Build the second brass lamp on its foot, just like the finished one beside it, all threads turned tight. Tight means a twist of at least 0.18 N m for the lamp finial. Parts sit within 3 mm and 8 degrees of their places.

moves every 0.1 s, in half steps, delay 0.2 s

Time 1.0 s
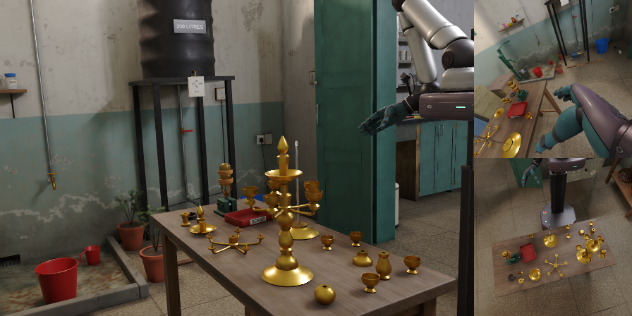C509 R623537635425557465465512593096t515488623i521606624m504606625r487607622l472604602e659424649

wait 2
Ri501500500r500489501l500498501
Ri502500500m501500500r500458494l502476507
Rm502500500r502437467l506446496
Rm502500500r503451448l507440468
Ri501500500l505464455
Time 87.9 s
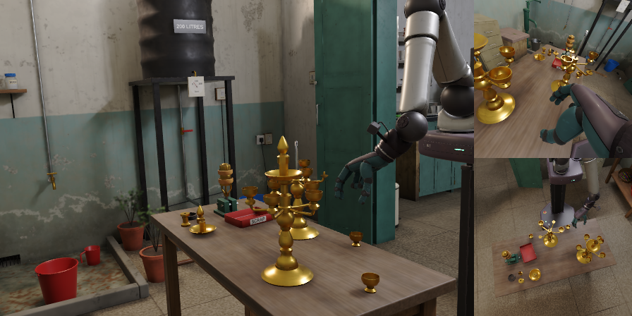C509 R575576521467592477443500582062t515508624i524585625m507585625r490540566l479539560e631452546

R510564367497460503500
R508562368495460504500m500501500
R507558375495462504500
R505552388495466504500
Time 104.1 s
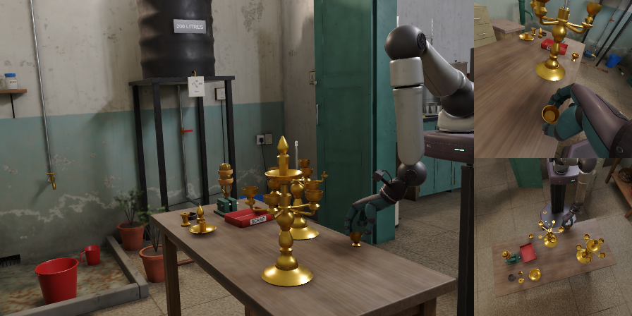C509 R584607548466592478447500585035t515522624i523572625m506572625r490540564l479539558e615474540

Rt500511498i500493499m500494498r500500497
Rr500500497l501501498
Rr500500497l500500498
Rt501511498r500500497l500500498
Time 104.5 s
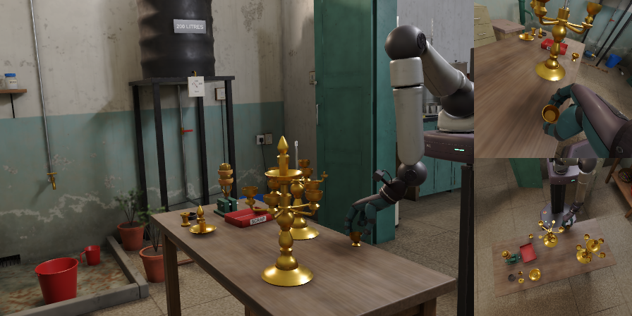C509 R584607548466592478447500585034t515523624i524571625m506572625r490540561l479540555e615474540

hold
Rr500501498l500501498
R501496502
R501482502
R499462504r499501498l500501499
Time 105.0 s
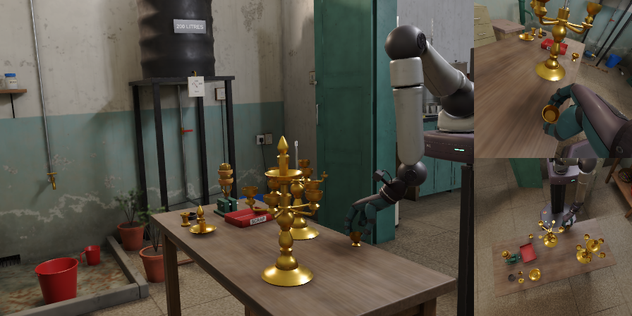C509 R584607548466592478447500585034t515523624i524571626m506572625r490541558l479540553e615474540

R497426510501502502500
R495394517501506502500
R488372527500510500500r500502499l500501499
R482364540500514500500
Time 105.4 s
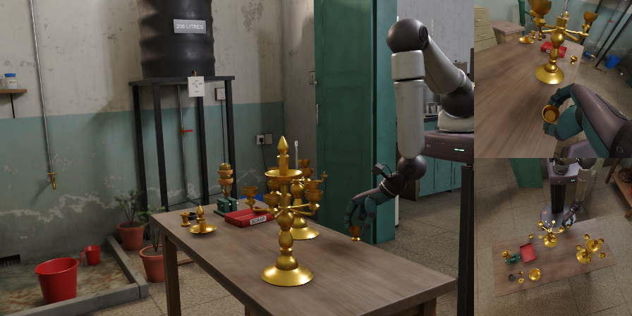C509 R584596549465591479448500585034t515523624i524571626m506572625r490541556l478541552e619465543

R474364554500518500500
R469366564500518500500
R466366567500516500500
R467368569
